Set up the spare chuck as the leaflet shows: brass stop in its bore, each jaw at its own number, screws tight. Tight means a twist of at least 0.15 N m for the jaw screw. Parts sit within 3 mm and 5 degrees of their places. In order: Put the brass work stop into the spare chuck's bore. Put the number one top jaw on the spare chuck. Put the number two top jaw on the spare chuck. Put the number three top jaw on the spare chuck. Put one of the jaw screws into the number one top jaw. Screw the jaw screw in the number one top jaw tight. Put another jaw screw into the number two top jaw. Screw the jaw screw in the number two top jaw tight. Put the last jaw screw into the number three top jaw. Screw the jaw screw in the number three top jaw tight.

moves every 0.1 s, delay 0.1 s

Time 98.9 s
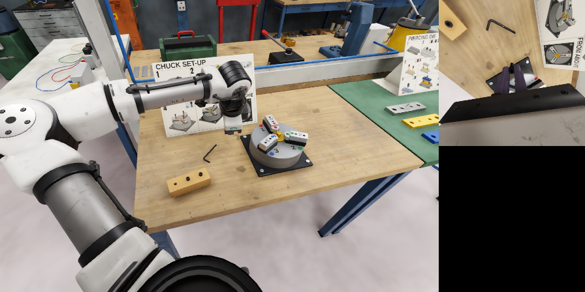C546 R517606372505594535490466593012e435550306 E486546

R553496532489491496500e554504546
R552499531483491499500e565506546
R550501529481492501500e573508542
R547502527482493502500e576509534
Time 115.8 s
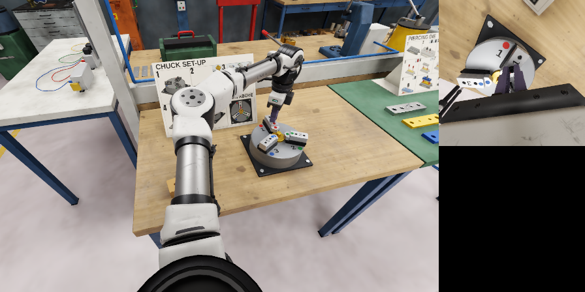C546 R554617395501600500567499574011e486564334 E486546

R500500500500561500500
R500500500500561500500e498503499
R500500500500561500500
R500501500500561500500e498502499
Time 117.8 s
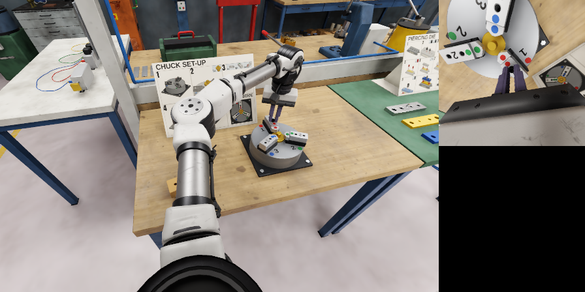C546 R554617395501600501407501538018e486570335 E486546

hold
R500500500500496500500
R500500500500476500500e499497499
R500500500500453500500
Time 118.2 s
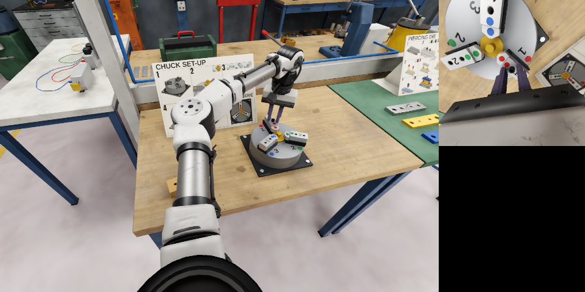C546 R554617395501600501403501524021e486569335 E486546

R500499500500442500500e501496500
R500499500500440500500
R500500500500439500500e499496499
R500500500500439500500
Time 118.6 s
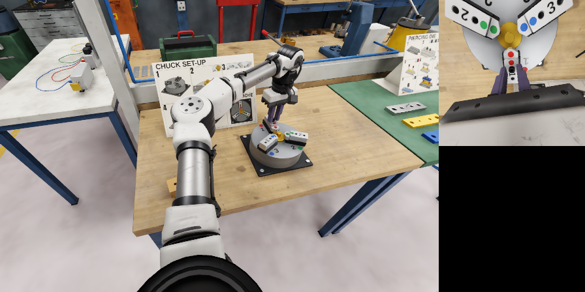C546 R554617395501600500426501433021e486568334 E486546

R500499500500440500500
R500500500500440500500e499498499
R500500500500439500500
R500500500500439500500e499497499
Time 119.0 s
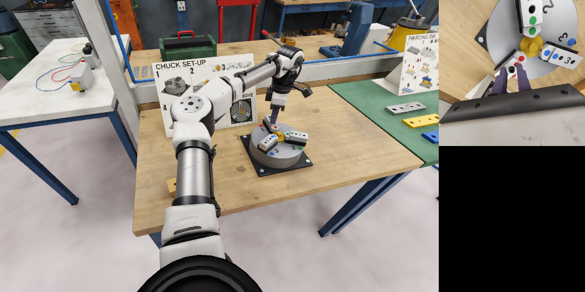C546 R554617395501600500505500400021e486567334 E486546

R500501500500440500500
R500500500500440500500e499497499
R500500500499440500500
R500499500499440500500e501495499
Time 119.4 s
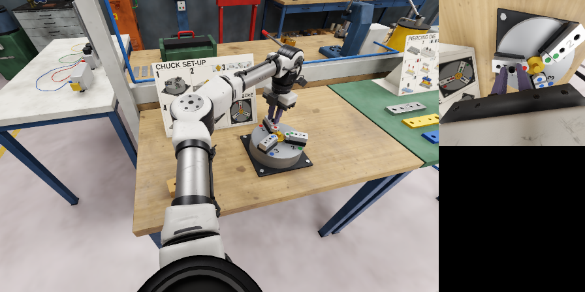C546 R553617395501600500574500432021e486567334 E486546

R500500500500439500500
R500500500500439500500
R500500500500440500500e498496498
R500500500500440500500
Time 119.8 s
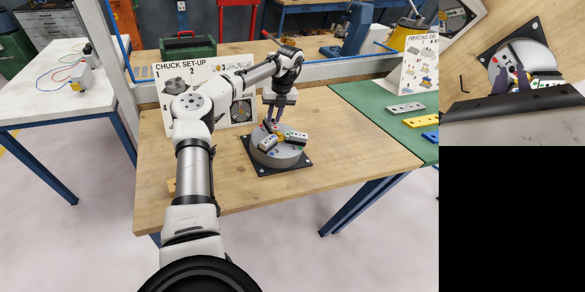C546 R554617395501600500599499514021e486565334 E486546

R500499500500440500500e500495499
R500500500500439500500
R500500500500439500500e500495499
R500500500500440500500
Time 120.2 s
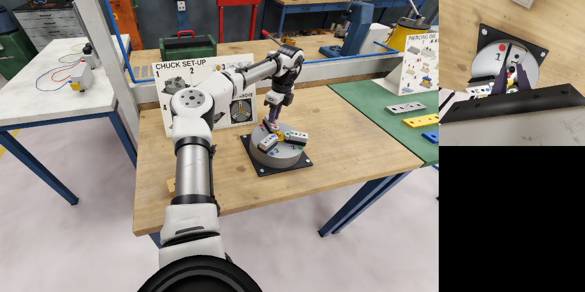C546 R554617395501600500551499586021e486563334 E486546

R500500500500440500500e500495499
R500500500500443500479
R500500500500460500500
R500500500500480500500
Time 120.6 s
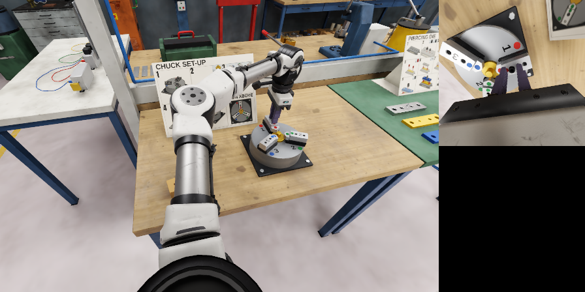C546 R553617395501600500477500597021e486562334 E486546

R500500500500493500500
hold
hold
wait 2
R500500500500525500500e500500500
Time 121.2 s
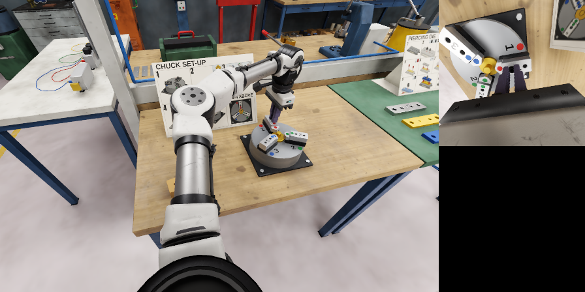C546 R553617395501600500471500596011e486562334 E486546

R500500500500550500500
R500500500500560500500e499503500
R500500500500561500500
R500500500500561500500e499502500
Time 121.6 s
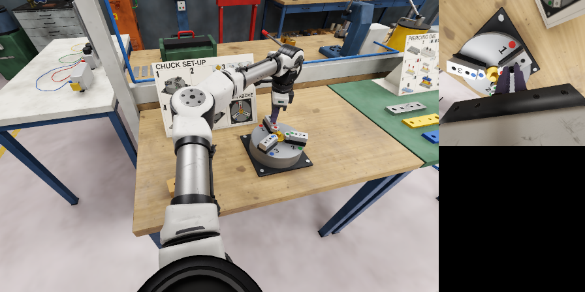C546 R553617395501600500549499587011e486563334 E486546

R500501500500561500500
R500501500500561500500
R500501500500561500500e499503500
R500501500500561500500
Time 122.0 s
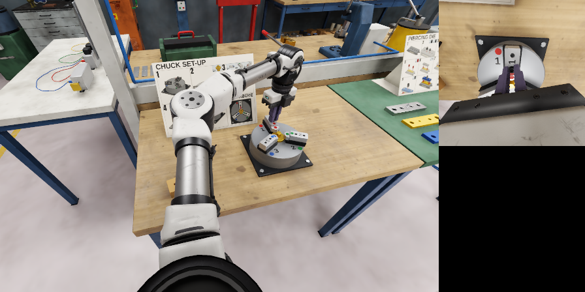C546 R554617395501600501596499528011e486565334 E486546

R500501500500561500500
R500501499500561500500e500503501
R500501499500561500500
R500501499500562500500e499502500
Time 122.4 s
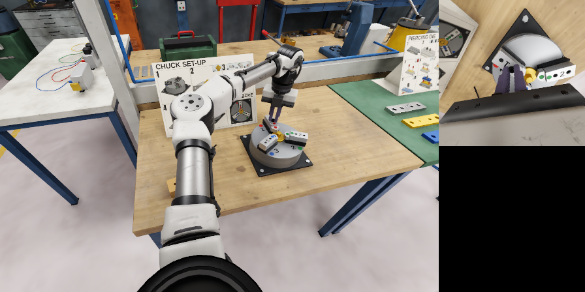C546 R554617395501600500582499442011e486567334 E486546

R500501500500562500500
R500501500500561500500e500502500
R500501500500561500500
R499501500500561500500e499502500
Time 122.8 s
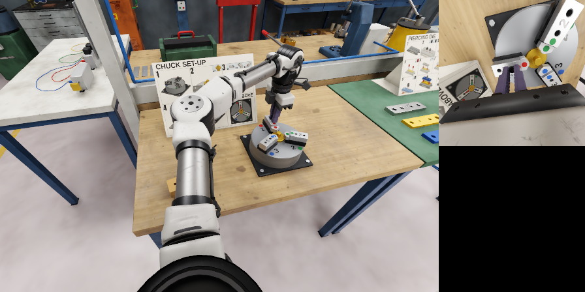C546 R554617395501600500505500400011e486568334 E486546

R499501500500561500500
R500501500500561500500e500502500
R500501500500561500500
R500501500500561500500e500502500
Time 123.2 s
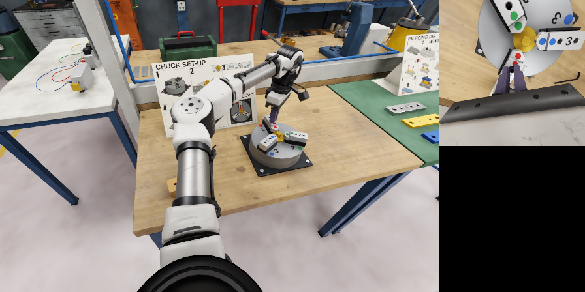C546 R554617395501600500425501434011e486569335 E486546

R500501500500561500500
R499501500500561500500e498500499
R500501500500557500510
R500501500500537500500
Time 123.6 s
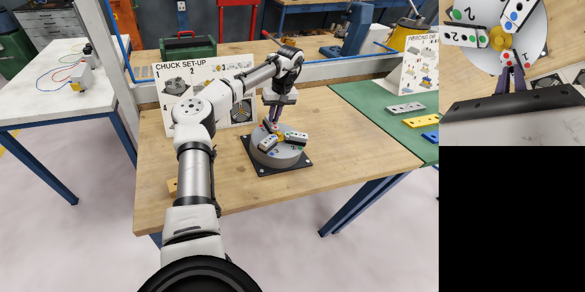C546 R554617395501600500403501526011e486569335 E486546

hold
hold
R500500500500496500500
R500500500500475500500e499496499
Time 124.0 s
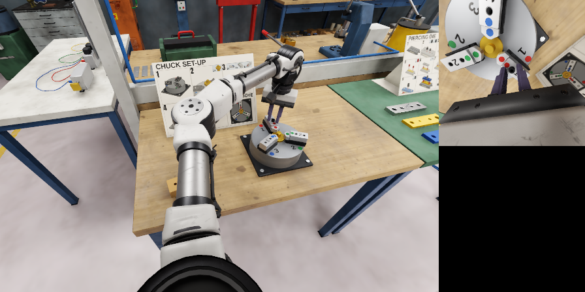C546 R554617395501600500407501537021e486570335 E486546

R500500500500453500500
R500499500500442500500
R500499500500440500500e500498500
R499500500500440500500
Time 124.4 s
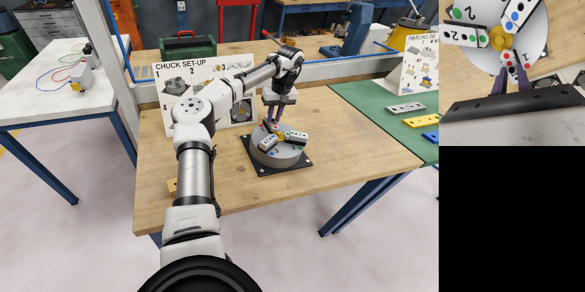C546 R554617395501600500404501471021e486569335 E486546

R499500500500439500500e499497500
R500500500500439500500
R501500500500440500500e501496500
R501500500500440500500
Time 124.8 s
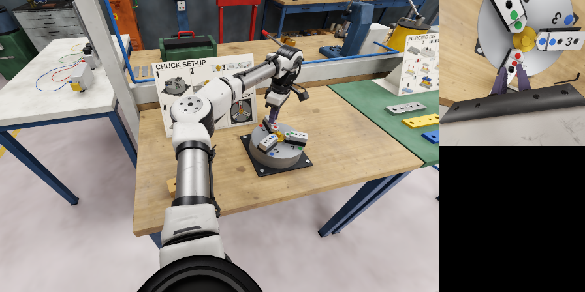C546 R553617395501600500462501407021e486568334 E486546

R500500500500440500500
R500500500500440500500e500497500
R500500500499439500500
R500499500499439500500e502496500
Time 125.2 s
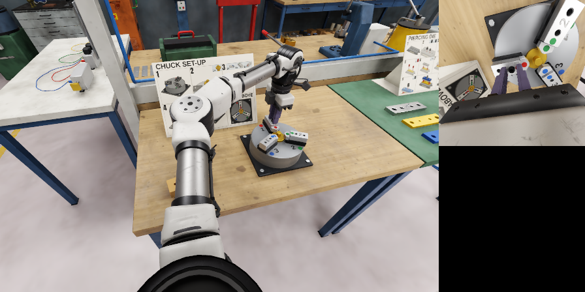C546 R553617395501600501547500412021e486567334 E486546

R500501500500440500500
R500500500500440500500e499495499
R500500500500440500500
R500499500500439500500
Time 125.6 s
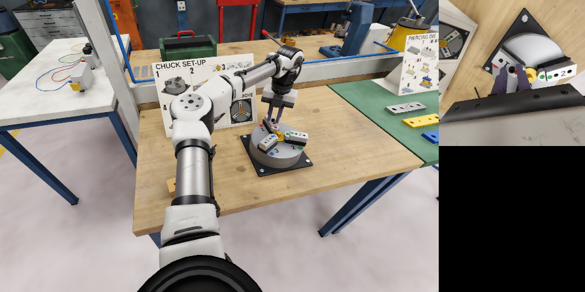C546 R553617395501600500598499481021e486565334 E486546

R500500500500439500500e501497500
R500500500500440500500
R500500500500440500500e500495499
R500500500499440500500
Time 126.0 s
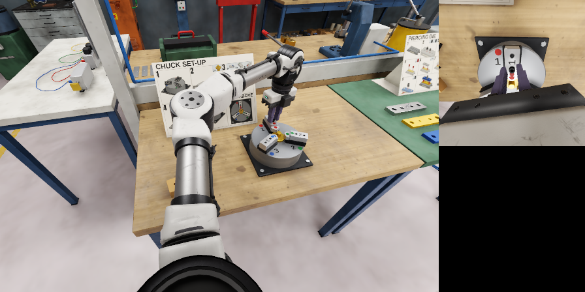C546 R554617395501600501577499564021e486564334 E486546

R500500500500440500500e501493499
R500500500500439500500
R499499500500443500479
R500500500500460499500
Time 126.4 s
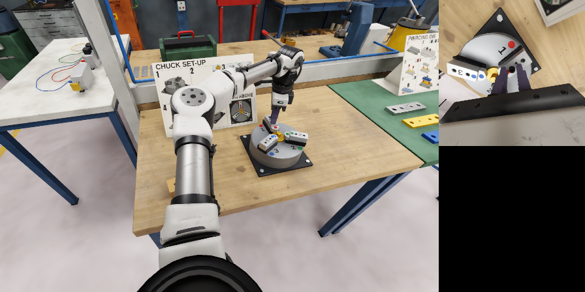C546 R553617395501600500499500600021e486563334 E486546

R500500500500480500500e499498499
R500500500500493500500
R500500500500498500500
hold
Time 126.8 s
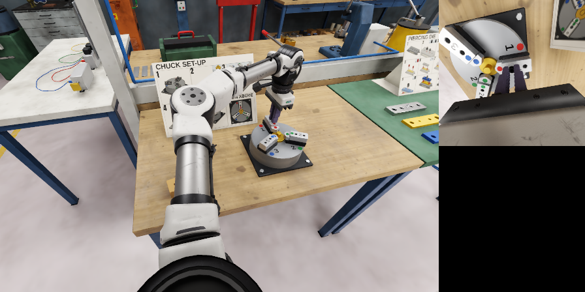C546 R553617395501600500471500596011e486562334 E486546

hold
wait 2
R500501500500525500500
R500501500500549500500e500502500
R500501500500559500500
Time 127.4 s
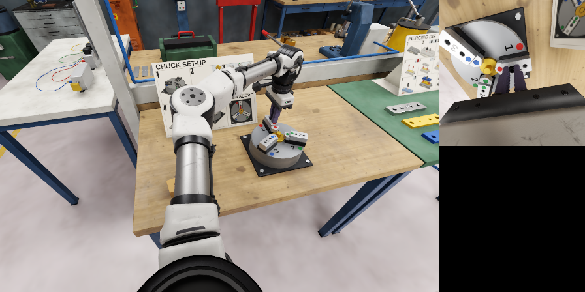C546 R553617395501600500494500600011e486563334 E486546

R500501500500560500500
R500501500500560500500e500504501
R500501500500560500500
R500501500500560500500e498502499
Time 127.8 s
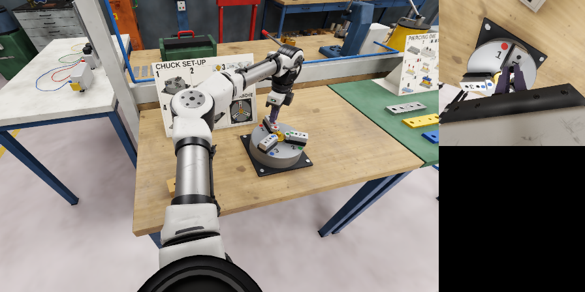C546 R554617395501600500573499568011e486565334 E486546

R500501500500560500500
R500501499500560500500
R500501499500560500500e500503501
R500501499500560500500
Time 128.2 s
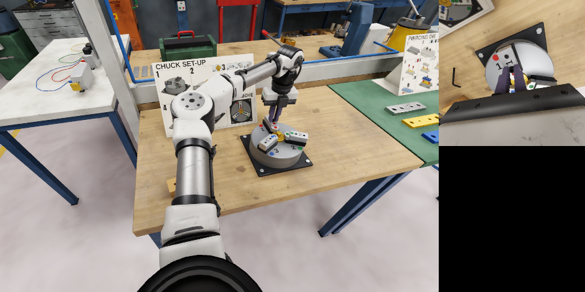C546 R554617395501600500599499487011e486566334 E486546

R500501499500560500500e499502500
R500501499500560500500
R500501499500560500500e499502500
R500501500500560500500
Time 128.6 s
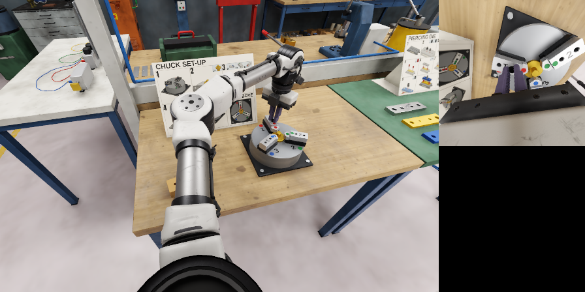C546 R554617395501600501544500410011e486567334 E486546

R499501500500560500500e499501500
R499501500500559500500
R499501500500559500500
R500501500500560500500e500502500
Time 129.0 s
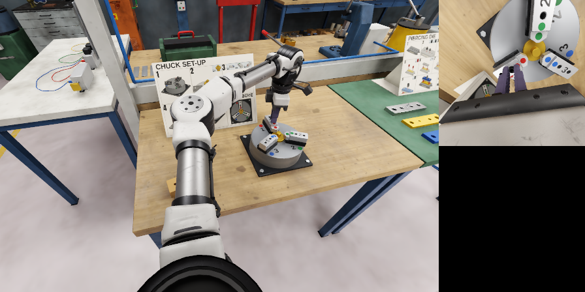C546 R554617395501600500469501405011e486569335 E486546

R500501500500560500500
R500501500500560500500e500501500
R500501500500561500500
R500501500500561500500e500502500
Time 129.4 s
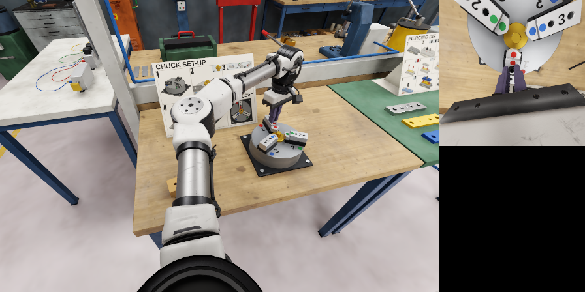C546 R554617395501600500407501462012e486569335 E486546

R499501500500559500500
R500501500500548500500e500501500
R500501500500535500500
R500501500500523500500
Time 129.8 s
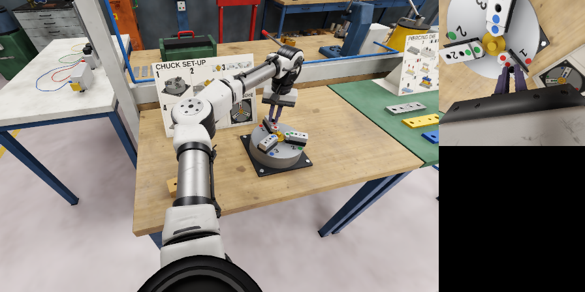C546 R554617395501600500407501537011e486570335 E486546

R500501500500515500500
R500501500500510500500
R500501500500507500500
hold
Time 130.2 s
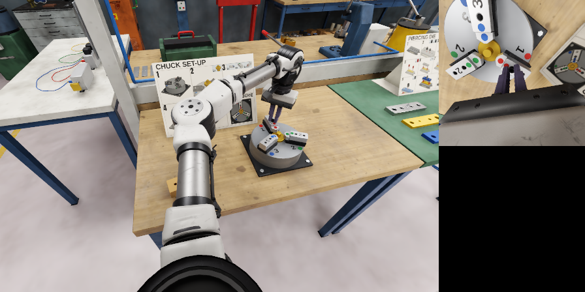C546 R554617395501600500416501555011e486570335 E486546

hold
R500501500500501500513
hold
hold
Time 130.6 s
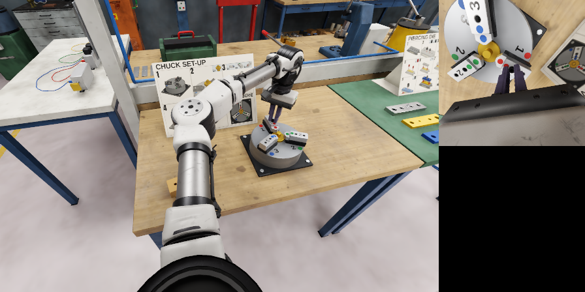C546 R553617395501600500418501557015e486570335 E486546

hold
R500500500
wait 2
R500495500
R498489499500499500500
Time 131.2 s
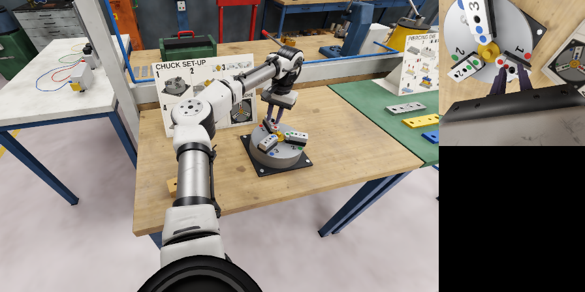C546 R553617395501600500418501557024e486570335 E486546

R488485492502494499500e480489496
R477485485505487498503
R468489481510476495500
R466494480512466493500
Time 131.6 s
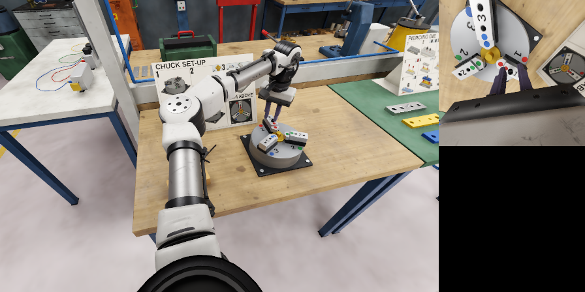C546 R547611390503600506411500545026e471567331 E486546

R466498479513460491500e440498476
R467499480513459489500
R466501479511459487500
R466501479508459486500
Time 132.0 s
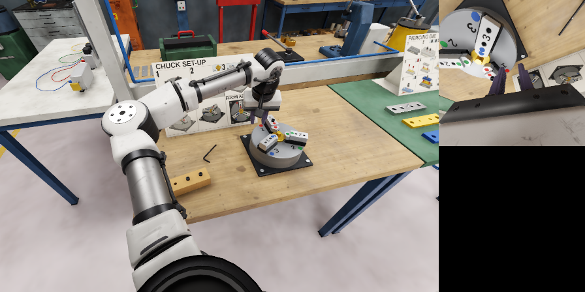C546 R532610382507596528401510490027e447567320 E486546

R465502478504459486500e463506473
R465503477501459487500e467504473
R464505475499458487500
R464506475497458487500
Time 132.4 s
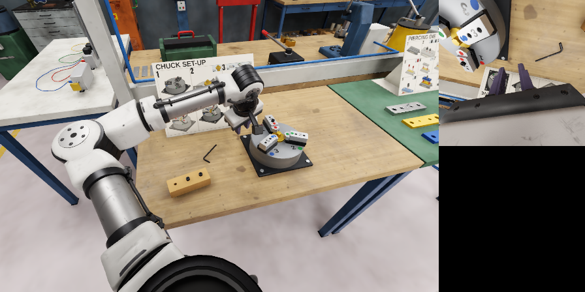C546 R518611372506592538428530438027e432571309 E486546

R464506475496459487500
R464507475495459488500e477510473
R464508474492458489500e481507475
R465509473489458490500e484506477
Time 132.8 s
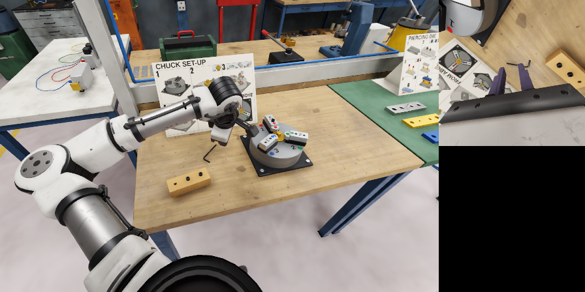C546 R500615360501595532491532406027e422576297 E486546

R466510473487459491500e486507478
R467512473486459493500e486508478
R467513473486461494500e488508478
R468515474486464496500
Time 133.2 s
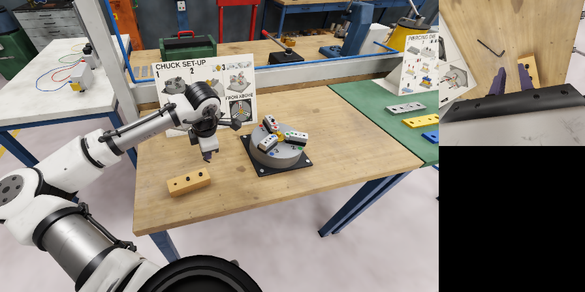C546 R488619350499599516543515411027e416579287 E486546

R472518477489472497500
R477519481492481498500
R485517488495490499500
R492514494e495482490
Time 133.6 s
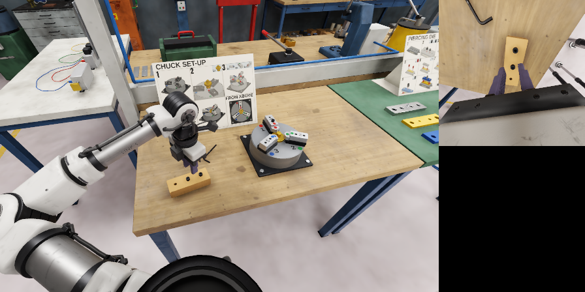C546 R477626341500600501573501432027e412584278 E486546

R497508498
R499502499
R501500500500500500500
R500500501
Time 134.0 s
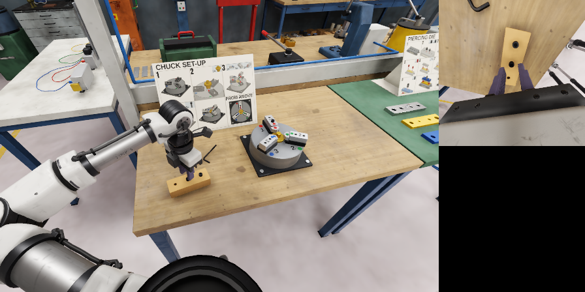C546 R475629340500600500574500432027e411579277 E486546

hold
hold
R500505500
R501509501
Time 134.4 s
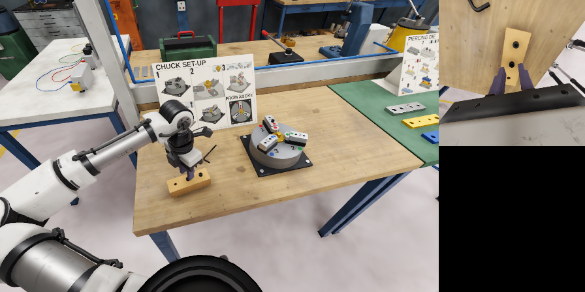C546 R475630340500600500574500433027e411579277 E486546

R500513501
R500514500
R500512500
R500508500
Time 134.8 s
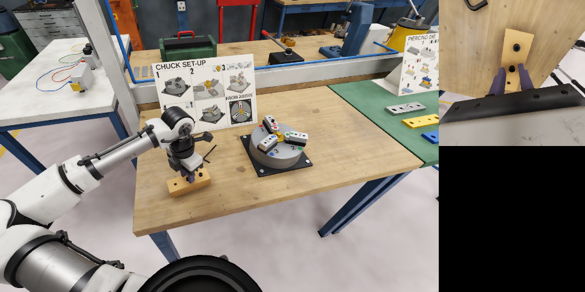C546 R476636340500600500574500433027e411582277 E486546

hold
hold
R500501500500501500473
hold
R500501500500500500500
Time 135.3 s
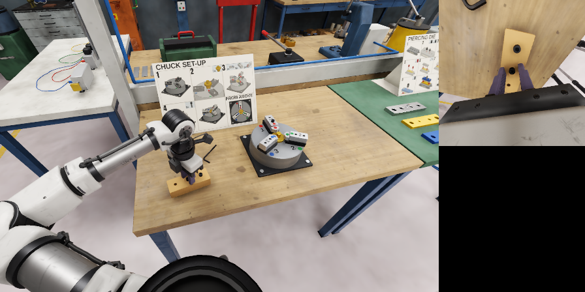C546 R476636340500600500573500432027e411583277 E486546

hold
hold
hold
R500500500
R500497500
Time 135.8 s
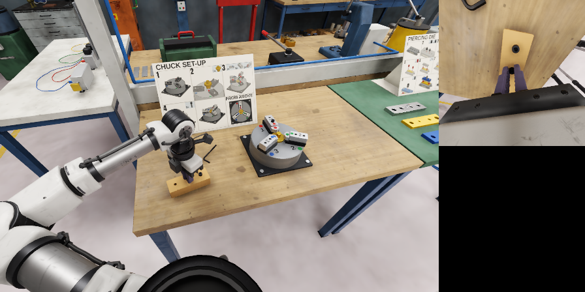C546 R476636340500600500574500432012e411583277 E486546

R500492500
R500485500
R501479501500499500500
R509469505502496500500
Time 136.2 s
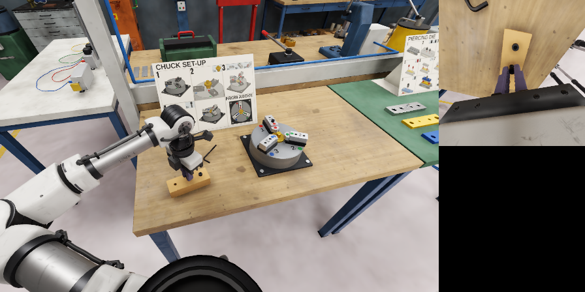C546 R476630340500600500574500433012e411580277 E486546

R520462509504491500500e507475516
R532465514509480500500
R541473520513470498500
R546480522516465494500
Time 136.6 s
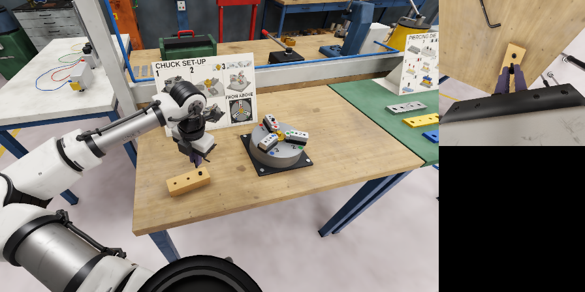C546 R490614347499599515592506462012e416570286 E486546

R546484522516464491500
R547486522514463487500e519493529
R548487522511463485500e523493532
R549489521507463484500e528495535
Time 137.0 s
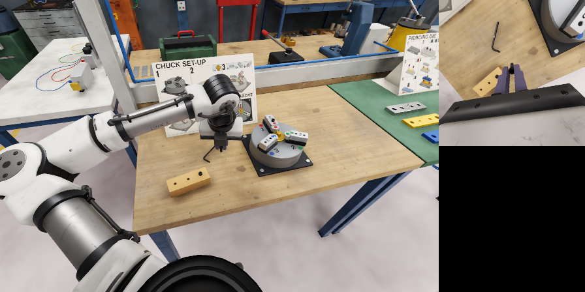C546 R508610355503595532599494508012e425567299 E486546

R550491520502464482500e531498535
R551492519499464481500e535499535
R551493519497464482500e537500534
R550495518494463485500e542500534
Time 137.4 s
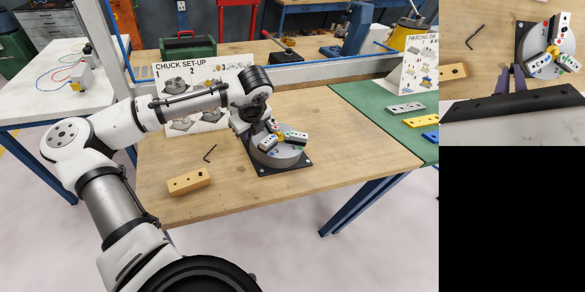C546 R530606363510594534577471557012e439566315 E486546

R549496517490463487500e548499533
R548497516486464490500e554497531
R547498515483464494500e559496528
R546500513482466498500e563495524
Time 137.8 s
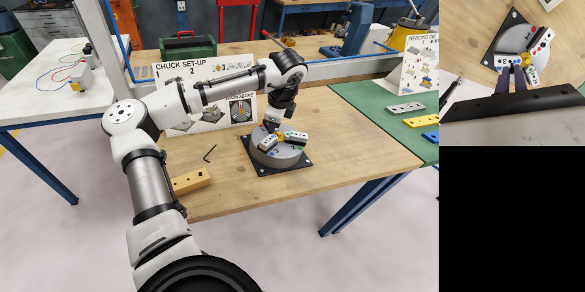C546 R550605370508598519531479593012e462565328 E486546

R544501513484469501500e564496519
R540503512488477502500e558498513
R534505511492486502500e549500508
R523507508496493502500
